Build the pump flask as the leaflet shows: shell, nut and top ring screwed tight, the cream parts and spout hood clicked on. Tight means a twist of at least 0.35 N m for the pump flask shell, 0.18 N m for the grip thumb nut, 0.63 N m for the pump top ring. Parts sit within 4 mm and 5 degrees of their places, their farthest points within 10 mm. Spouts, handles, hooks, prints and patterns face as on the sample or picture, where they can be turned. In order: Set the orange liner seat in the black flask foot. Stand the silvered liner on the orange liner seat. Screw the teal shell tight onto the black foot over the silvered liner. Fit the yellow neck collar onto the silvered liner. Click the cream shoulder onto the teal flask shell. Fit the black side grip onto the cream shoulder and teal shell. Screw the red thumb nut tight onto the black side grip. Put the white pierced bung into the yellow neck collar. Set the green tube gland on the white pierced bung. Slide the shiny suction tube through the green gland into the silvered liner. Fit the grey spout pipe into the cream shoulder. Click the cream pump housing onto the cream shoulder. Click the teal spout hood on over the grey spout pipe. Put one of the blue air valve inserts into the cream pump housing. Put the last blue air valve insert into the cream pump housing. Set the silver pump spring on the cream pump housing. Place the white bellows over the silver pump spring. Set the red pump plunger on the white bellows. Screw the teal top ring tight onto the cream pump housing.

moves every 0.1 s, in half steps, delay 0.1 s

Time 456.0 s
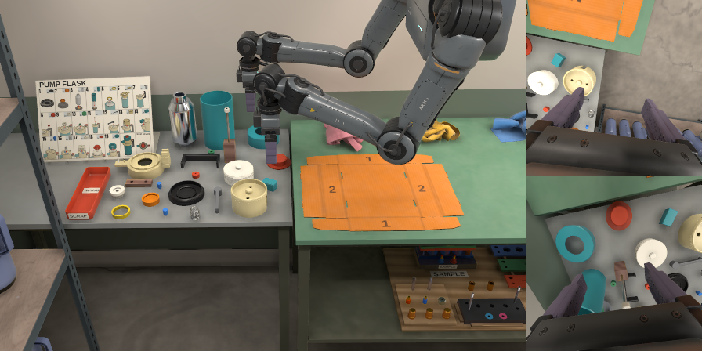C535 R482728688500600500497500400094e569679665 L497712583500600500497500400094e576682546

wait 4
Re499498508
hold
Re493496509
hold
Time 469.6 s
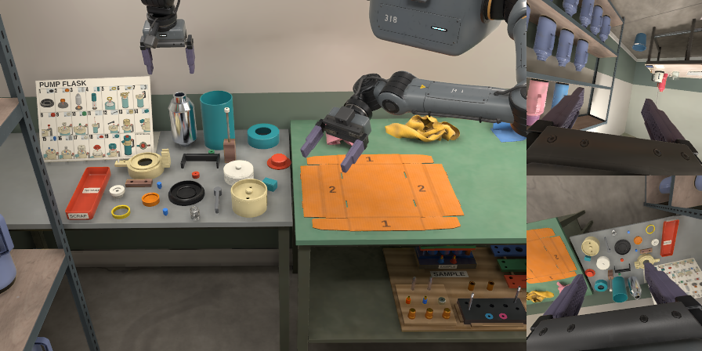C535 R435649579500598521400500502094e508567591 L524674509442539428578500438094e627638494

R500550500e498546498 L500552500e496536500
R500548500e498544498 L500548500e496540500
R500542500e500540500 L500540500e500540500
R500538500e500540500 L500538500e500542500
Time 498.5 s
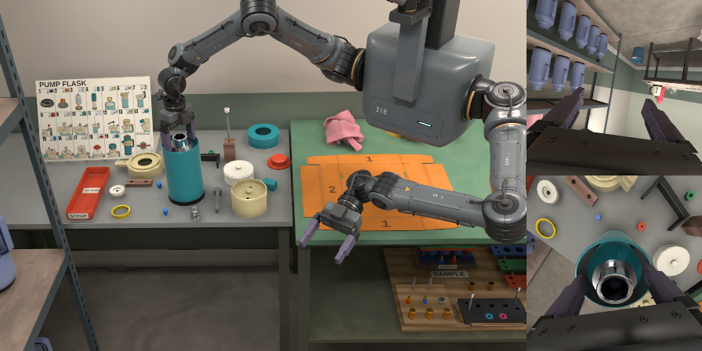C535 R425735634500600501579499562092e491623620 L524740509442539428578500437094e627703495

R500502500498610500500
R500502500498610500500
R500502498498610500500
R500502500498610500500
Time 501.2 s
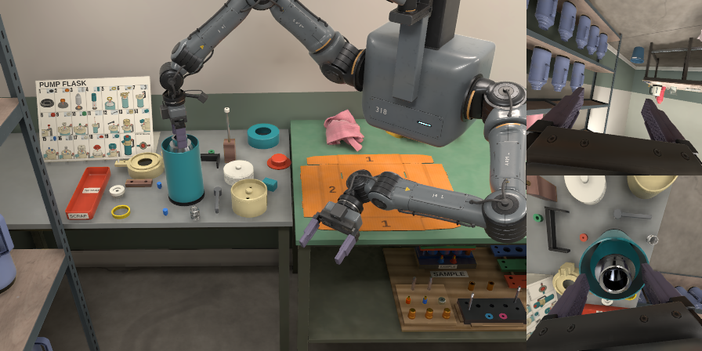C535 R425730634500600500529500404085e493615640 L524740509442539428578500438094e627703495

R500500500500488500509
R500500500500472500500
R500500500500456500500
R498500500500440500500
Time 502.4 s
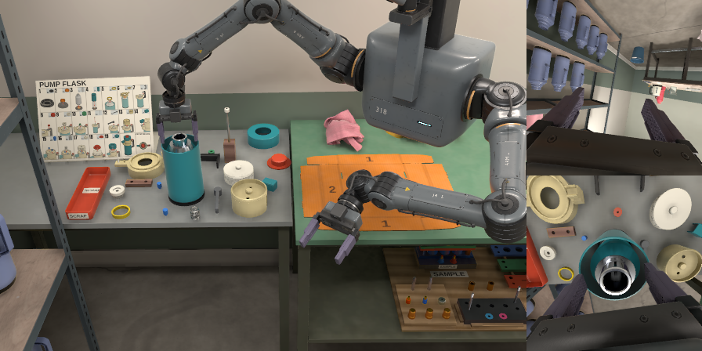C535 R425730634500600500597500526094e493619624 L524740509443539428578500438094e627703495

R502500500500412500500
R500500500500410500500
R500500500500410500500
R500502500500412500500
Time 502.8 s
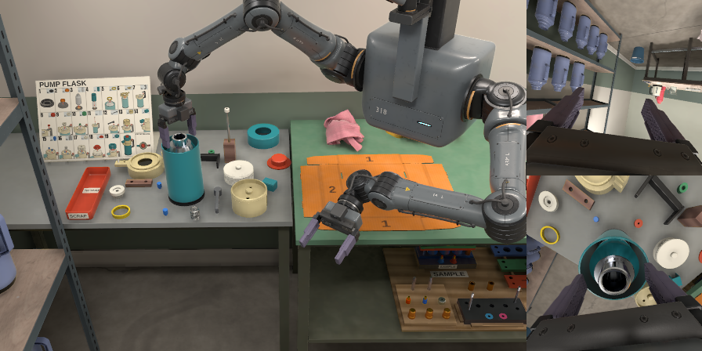C535 R425730634500600500558500582094e493623618 L524740509443539428578500438094e627703495

R500500500498412500500
R500500500500410500500
R500500500500410500500
R500502500500410500500
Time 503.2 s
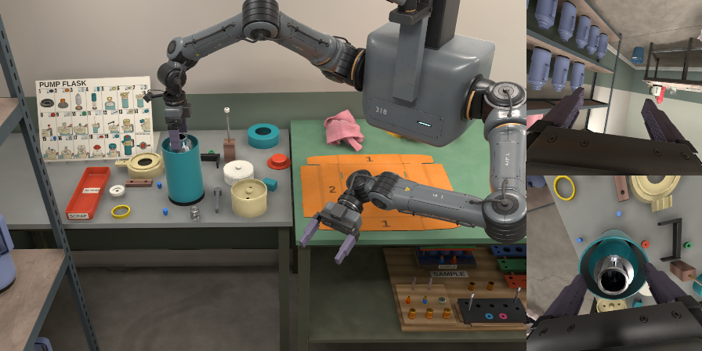C535 R425730634500600500492500600094e492628612 L524740509443539428578500438094e627703495

R500502502500412500500e496520483
R500500500500412500500
R500500500500410500500
R500500500500410500500
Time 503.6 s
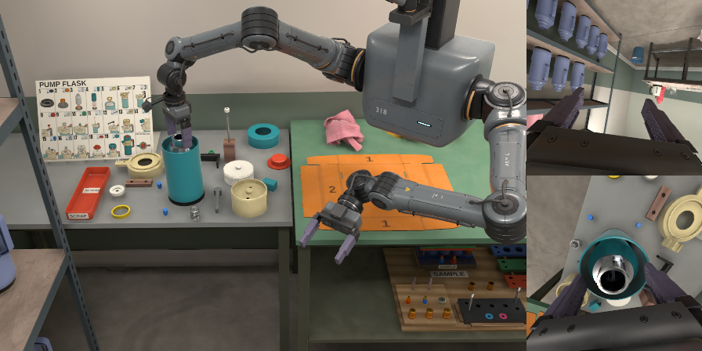C535 R425731634500600500430500571094e491633608 L524740509442539428578500438094e627703495

R500500500500412500500
R500500500500410500500
R500502500500410500500e495520489
R500502500500412500500
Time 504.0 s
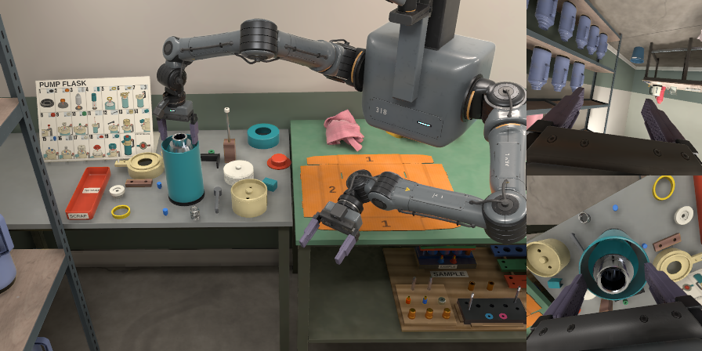C535 R425731634500600500400500510094e490639604 L524740509443539428578500438094e627703495

R498500500500412500500e496506500
R500500500500410500500
R500500502500410500500e500498502
R500502500500410500500e500498502
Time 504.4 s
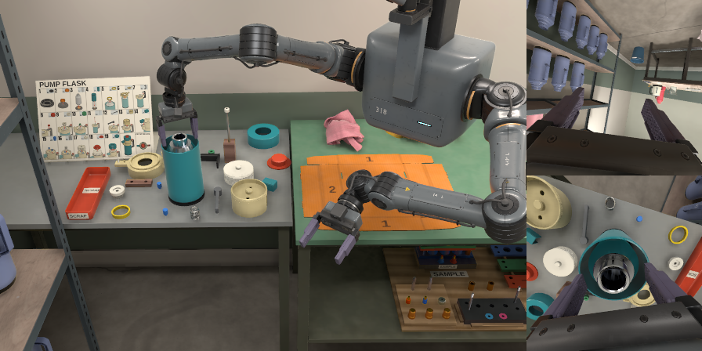C535 R425731634500600500417500444094e490640603 L524740509442539428578500437094e627703495

R500500500500410500500e500496502
R500500500502410500500e500500500
R500500500500412500500e500498502
R500502500500414500500e500502500
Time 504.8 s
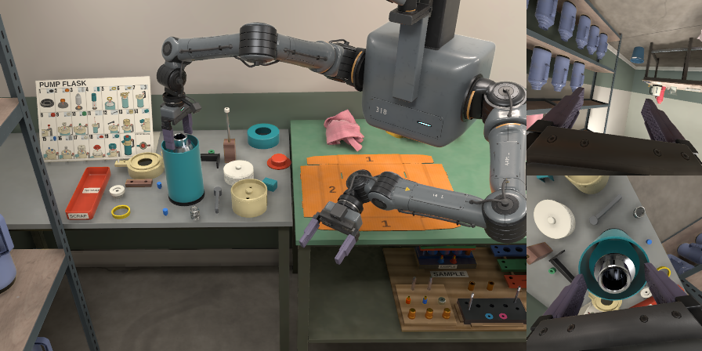C535 R425731634500600500472500404094e490640603 L524740509442539428578500437094e627703495

R500500500500422500500
R500500500500434500500
R500500500500452500500
R502502500500468500500
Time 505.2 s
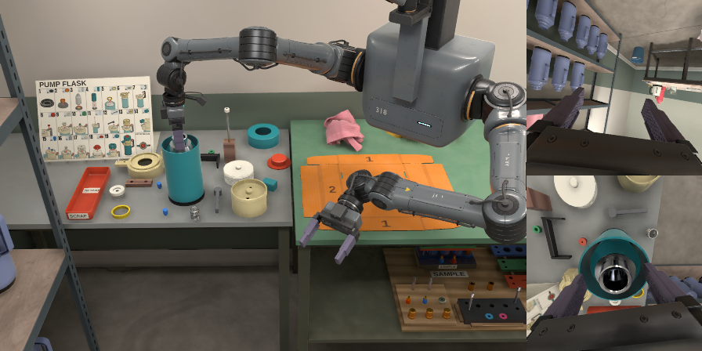C535 R425731634500600500522500403094e489643602 L524740509442539428578500438094e627703495

R500500500500484500500
hold
R500500500
hold
R500502500500502500500
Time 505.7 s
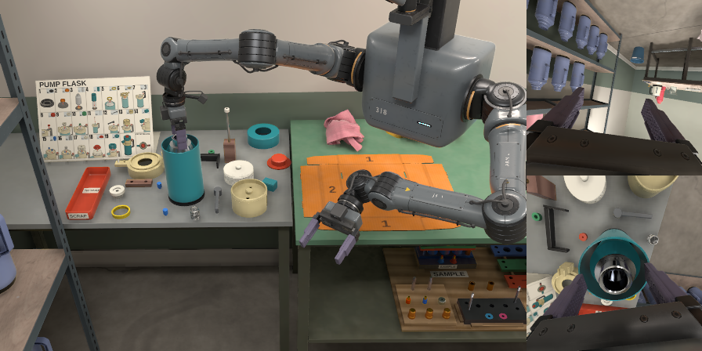C535 R425731634500600500529500404094e489643602 L524740509442539428578500438094e627703495

R502512500500512500500
R502520498500526500500e500498500
R500514498500560500500e501486506
R500506500500594500500e502476512
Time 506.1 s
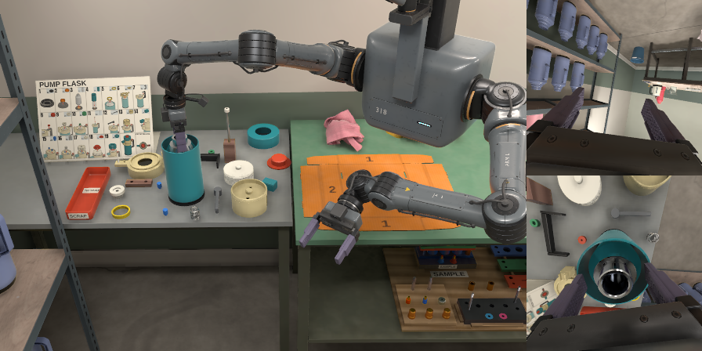C535 R425733634500600500514500401094e489642602 L524740509442539428578500438094e627702495

R502506500500610500500
R502506500500614500500
R502506500500616500500e503470525
R502508500500616500500
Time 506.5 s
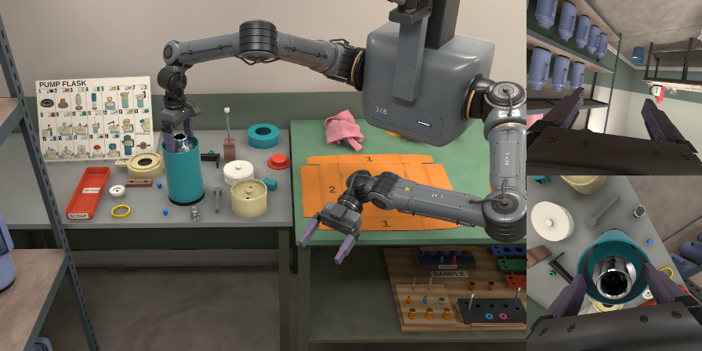C535 R425733633500600500435500424094e490635606 L524740509442539428578500437094e627703495

R502508500498616500500
R502508500498616500500e500470530
R502508500500614500500e502470531
R504508500500614500500e502472531
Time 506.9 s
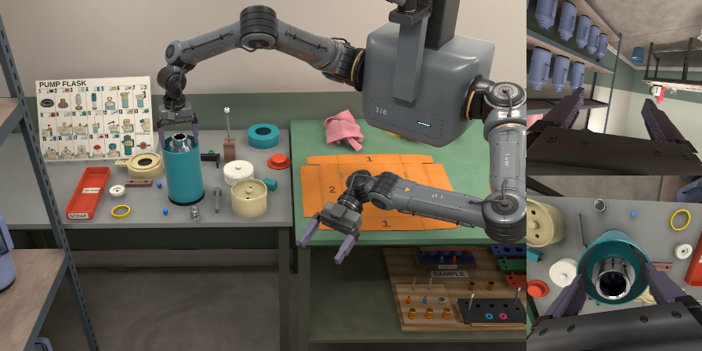C535 R425733633500600500400500502094e491629613 L524740509442539428578500438094e627703495

R504508500500616500500
R504508500500616500500
R504508500500614500500
R504508500498614500500e501478540
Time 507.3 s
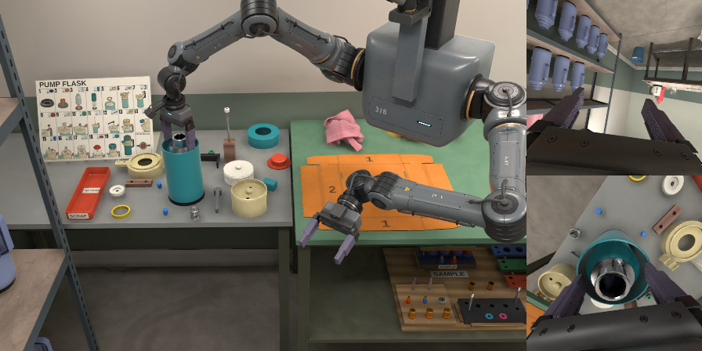C535 R425733634500600500438500579094e492623619 L524740509442539428578500437094e627703495

R504508500498616500500e501478544
R504508499500616500500e499482540
R504508499498614498500
R504508499498614500500
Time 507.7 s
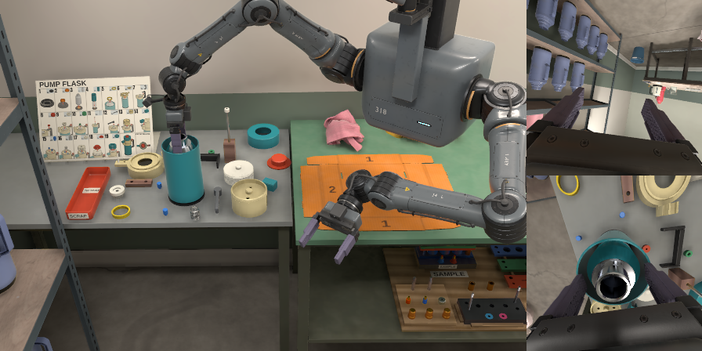C535 R425734634499600501522500598094e492619629 L524740509442539428578500437094e627703495

R504508499498616500500
R504508499498616500500e497496528
R502508496498614500500e497502508
R502508498498614500500e498502500
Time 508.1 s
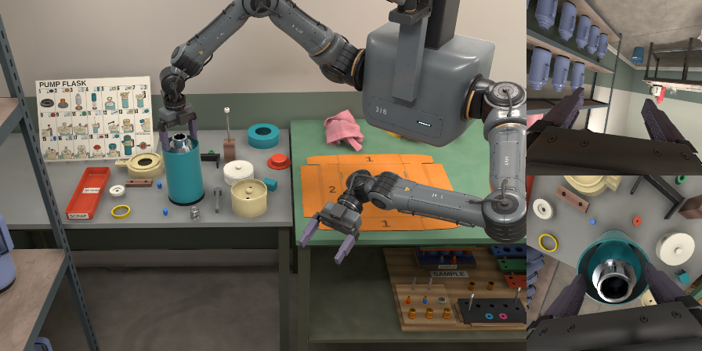C535 R425734634500600501590500545094e492618634 L524740509442539428578500437094e627703495

R502508498498614500500e498502500
R502508498500614500500e498502500
R502508498500614500500e497500510
R502508498500614502500e497498528
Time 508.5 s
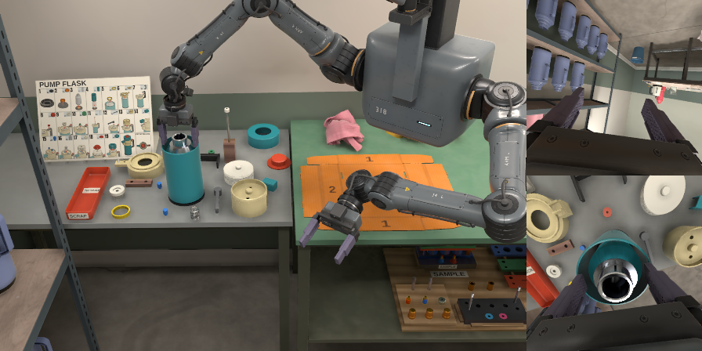C535 R425734634500600501591500460094e491617635 L524740509442539428578500438094e627703495

R500508498500612502500e495500538
R500506500500598500500
R500500500500544500500
R498494500500482500500
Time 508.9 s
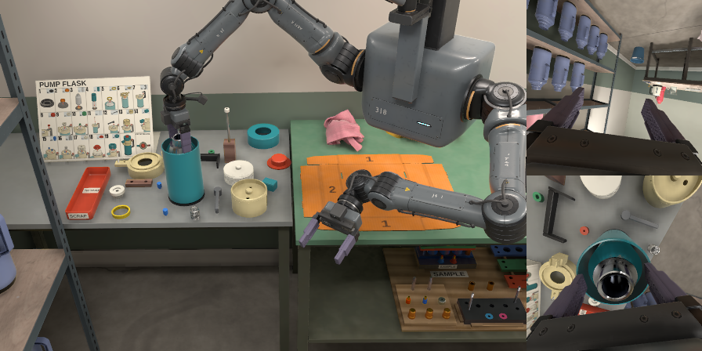C535 R425734634500600500539500408094e491617641 L524740509442539428578500437094e627703495

R498492500500430500500
R498496500500400502500
R500500502500388502500e503508440
R500500502500386500500
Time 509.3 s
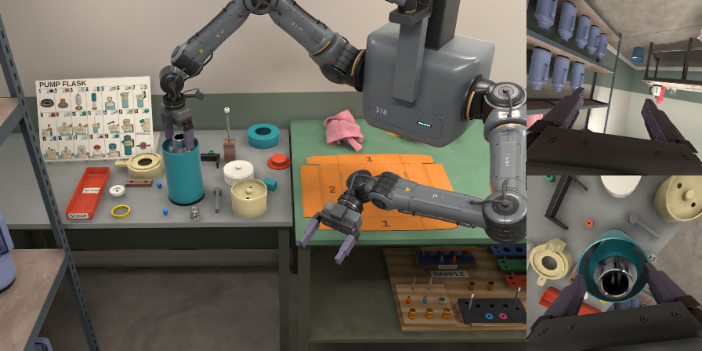C535 R425733634500600500583500444094e492618632 L524740509443539428578500438094e627703495

R500500498500386500500
R500500500500386500500
R500500502500386500500
R500500500500386500500
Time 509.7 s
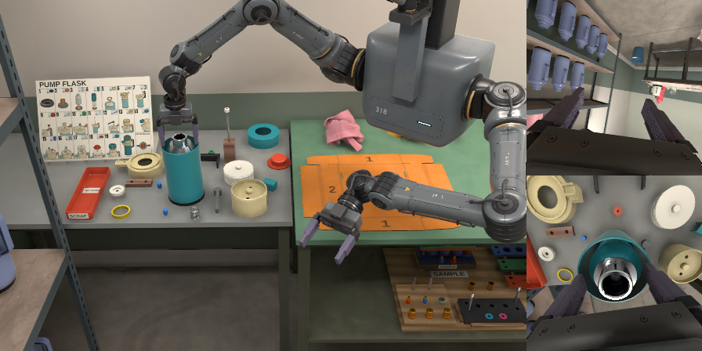C535 R425733634500600500596500529094e492621622 L524740509443539428578500438094e627703495

R500500500500386500500
R500500500500386500500
R500500500500386500500
R500500500500386500500
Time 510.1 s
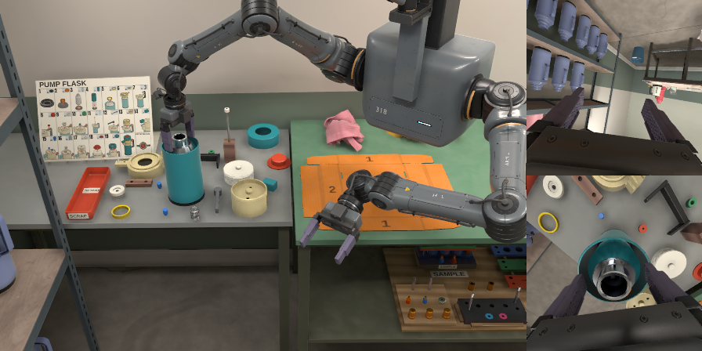C535 R425733634500600500537500593094e491627614 L524740509443539428578500438094e627703495

R500500500500388500500
R498500500500388500500e497526477
R500502500500386500500
R500502500500390500500
